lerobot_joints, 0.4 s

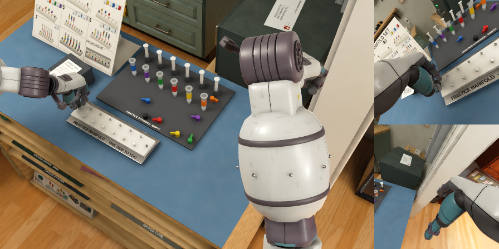R joints 114 31 -46 91 57 -110 42, 792 -155 492, 0 0 -100, 100 0 0, 119, tips 21 -14 152, 30 130 154, 6 130 155. L joints 49 93 -40 130 44 -64 67, 552 488 67, -3 11 -99, -96 -29 0, 7, tips 21 -44 153, 34 -72 155, 8 -72 154. Torso joints 470. Base. Camera 285 -440 1189, 36 44 -82, 76 -65 -2
{"right_j1.pos": 113.9, "right_j2.pos": 30.8, "right_j3.pos": -46.0, "right_j4.pos": 91.1, "right_j5.pos": 56.7, "right_j6.pos": -109.8, "right_j7.pos": 41.7, "right_grip.pos": 100, "right_thumb_x.pos": 21.3, "right_thumb_y.pos": -13.6, "right_thumb_z.pos": 151.9, "right_index_x.pos": 30.0, "right_index_y.pos": 129.6, "right_index_z.pos": 153.6, "right_middle_x.pos": 5.7, "right_middle_y.pos": 130.2, "right_middle_z.pos": 154.5, "left_j1.pos": 49.3, "left_j2.pos": 93.0, "left_j3.pos": -40.4, "left_j4.pos": 129.7, "left_j5.pos": 44.3, "left_j6.pos": -64.3, "left_j7.pos": 67.0, "left_grip.pos": 6, "left_thumb_x.pos": 21.4, "left_thumb_y.pos": -44.2, "left_thumb_z.pos": 153.4, "left_index_x.pos": 34.1, "left_index_y.pos": -72.3, "left_index_z.pos": 154.9, "left_middle_x.pos": 8.3, "left_middle_y.pos": -71.5, "left_middle_z.pos": 153.8, "t1.pos": 470.1, "forward.pos": 0.0, "left.pos": 0.0, "turn_left.pos": 0.0}

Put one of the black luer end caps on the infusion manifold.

{"right_j1.pos": 113.9, "right_j2.pos": 30.8, "right_j3.pos": -46.0, "right_j4.pos": 91.0, "right_j5.pos": 56.7, "right_j6.pos": -109.8, "right_j7.pos": 41.7, "right_grip.pos": 100, "right_thumb_x.pos": 21.2, "right_thumb_y.pos": -13.5, "right_thumb_z.pos": 151.9, "right_index_x.pos": 30.0, "right_index_y.pos": 129.5, "right_index_z.pos": 153.6, "right_middle_x.pos": 5.7, "right_middle_y.pos": 130.2, "right_middle_z.pos": 154.5, "left_j1.pos": 48.7, "left_j2.pos": 94.8, "left_j3.pos": -41.7, "left_j4.pos": 130.0, "left_j5.pos": 43.2, "left_j6.pos": -60.1, "left_j7.pos": 69.8, "left_grip.pos": 0, "left_thumb_x.pos": 22.3, "left_thumb_y.pos": -53.5, "left_thumb_z.pos": 150.9, "left_index_x.pos": 33.1, "left_index_y.pos": -67.2, "left_index_z.pos": 153.4, "left_middle_x.pos": 8.2, "left_middle_y.pos": -67.4, "left_middle_z.pos": 151.8, "t1.pos": 470.1, "forward.pos": -0.2, "left.pos": 0.2, "turn_left.pos": 0.0}
